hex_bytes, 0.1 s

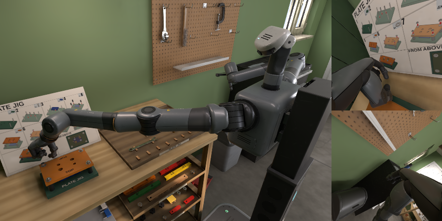R 485 547 1393, 30 93 21, 27 -29 92, 96, tips 17 -13 122, 29 106 123, 6 107 125, -18 107 121. L -505 617 678, 1 100 1, 99 -1 -13, 5, tips 18 -31 108, 25 -61 109, 6 -44 74, -13 -40 66. Base. Camera 687, 1 49 87, 100 -1 0

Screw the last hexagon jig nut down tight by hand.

8008008008008008000008008008008008008008008008008008008007F97FF7FB800800800F31800800800800800800800800800800800800800800800
